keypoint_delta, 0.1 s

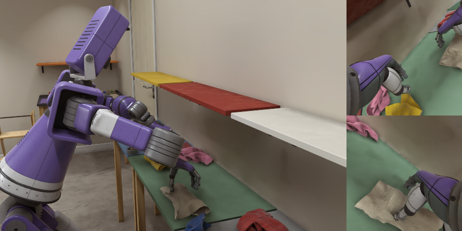R 27 563 1239, 0 100 0, 93 0 38, 77, tips 15 1 125, 21 92 126, 4 93 125, -13 93 122. L -41 487 1482, 14 99 -2, -98 14 11, 20, tips 15 -29 125, 21 -64 125, 4 -64 125, -13 -65 122. Base. Camera 605, 0 22 98, 100 2 0

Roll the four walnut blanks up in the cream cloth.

R499508499496499498505499502t500500500i500500500m500500500r500500500 L500500500496500501505499500t500500499i500500500m500500500r500500500 B500500500
